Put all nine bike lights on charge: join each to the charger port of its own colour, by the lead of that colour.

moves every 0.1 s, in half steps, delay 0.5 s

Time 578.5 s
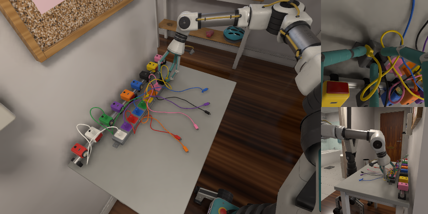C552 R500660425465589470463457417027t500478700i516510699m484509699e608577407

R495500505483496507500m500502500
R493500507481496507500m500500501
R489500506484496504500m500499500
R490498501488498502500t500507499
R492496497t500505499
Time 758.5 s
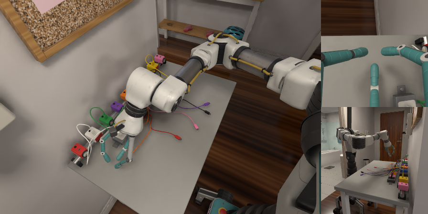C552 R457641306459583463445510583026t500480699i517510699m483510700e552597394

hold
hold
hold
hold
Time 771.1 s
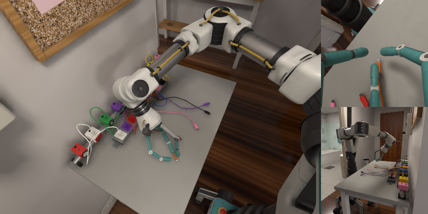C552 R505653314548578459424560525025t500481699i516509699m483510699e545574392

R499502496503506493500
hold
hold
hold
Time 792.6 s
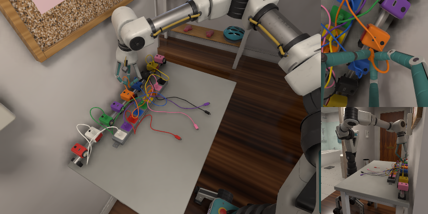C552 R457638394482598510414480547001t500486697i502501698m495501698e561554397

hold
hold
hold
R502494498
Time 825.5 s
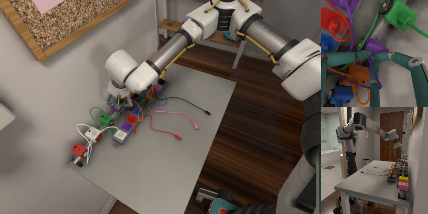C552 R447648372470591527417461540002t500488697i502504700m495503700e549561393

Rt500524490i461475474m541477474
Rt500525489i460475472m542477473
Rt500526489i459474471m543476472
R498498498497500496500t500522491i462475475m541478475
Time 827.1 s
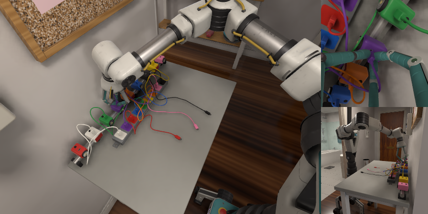C552 R445647373481596520413474542002t500486697i502502700m494501700e544560389

Rm516493493
R498500498
R498500500
R496500501
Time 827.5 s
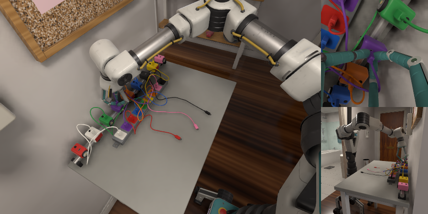C552 R445647373483597519413476543003t500485698i502501700m494501700e543559388

hold
hold
hold
Rt500511497i480489490m521491491
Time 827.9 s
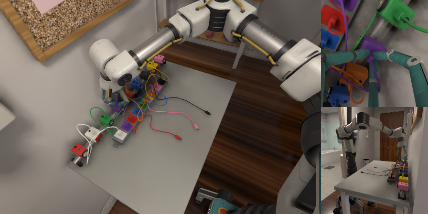C552 R444647373483597519413476543003t500485698i502501700m494501700e543559388

R502500498t500524491i465480478m537482479
R502502498t500538482i450471462m552473463
Rt500539481i447470459m554472460
R502504498
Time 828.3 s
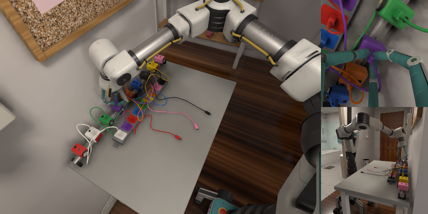C552 R444647373483597519413476543003t500484698i502501700m494501700e543560388

R502506498
R503510495500500498500i448469458
R503512495
R503514495
R503514495500500498500t500534484
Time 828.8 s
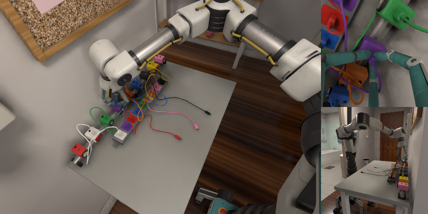C552 R444647373483597519413476543000t500488696i501501700m495501700e543560388

Rm554470459
hold
hold
R505512495502500502500
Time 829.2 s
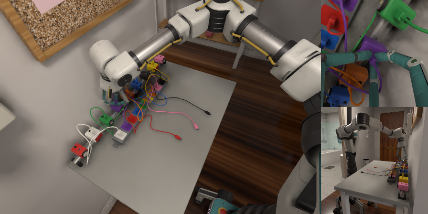C552 R444648373483597519413476543000t500489695i500503700m495502700e543560388

R509512495503500506500
R511512494505500509500
R511512494506500511500
hold
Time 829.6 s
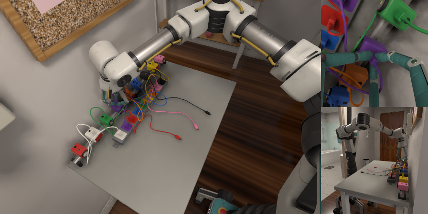C552 R444648373483597519413476543000t500490694i500503700m495502700e542560388

hold
R505512495500500500500
hold
hold
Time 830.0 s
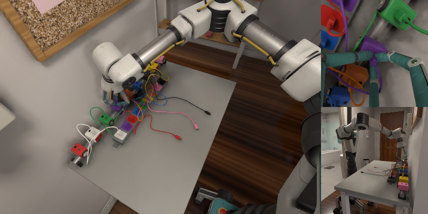C552 R445648373479595522414472542000t500490694i500504700m495502700e544560389

R505514495
R507516495
R507518495
R509520495
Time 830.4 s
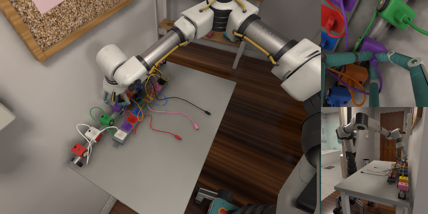C552 R445648373476594523415468542000t500490694i500504700m495502700e546561390

R509522495497500496500
R509524495
R509526495
R509528495
hold
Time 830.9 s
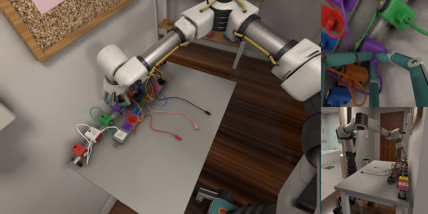C552 R445648373476594523415468542000t500491694i500504700m494502700e546561390

R509526495
hold
hold
R509524495498500498500t500530487
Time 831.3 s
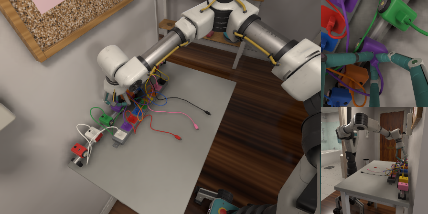C552 R445649373476594523415468542000t500492693i500505700m494503700e546561391

R511524494496500501500
R513526494495500505500
R513526494495500505500
hold
hold
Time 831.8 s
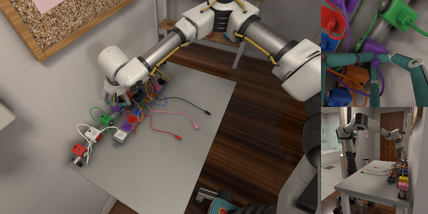C552 R445649373476594523415468541001t500493693i499506700m494504700e546561391

hold
R507520495497502496500
R508518497
R506514497
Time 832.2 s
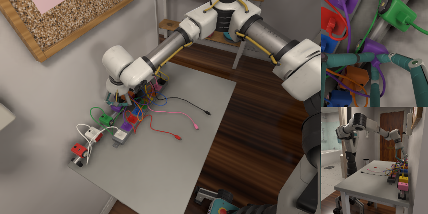C552 R446649373471593521416465542001t500494693i499506700m494505701e548562392

R506510497
R504506497
R504504497
R504504497t500530486e498498498
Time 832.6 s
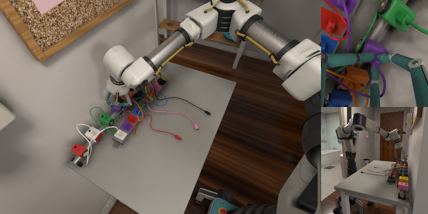C552 R446649373471593521416465542001t500494693i499506700m494505701e549562393

Re498498498
hold
hold
R507510495
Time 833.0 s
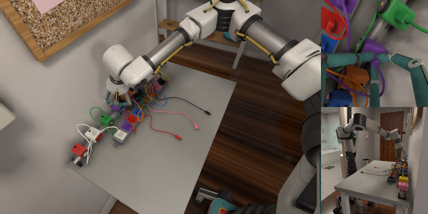C552 R445649373472594520416466542001t500493693i499506700m494504701e549562393

R509514493498500498500
R511522492497500496500
R513528490
R515532490497500494500
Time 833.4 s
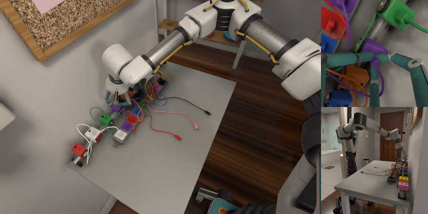C552 R445649373472594520416466543001t500492693i499505700m494504701e549561392

R517536489
hold
hold
R513528492t500526488
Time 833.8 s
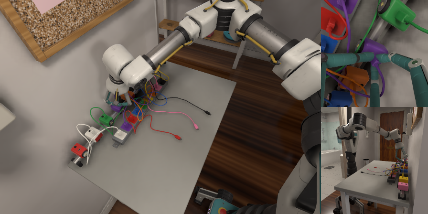C552 R446649373472594520416466543001t500493693i499506700m494505701e549562393

R511524494
R509520495
R507516495499500496500
R507514495
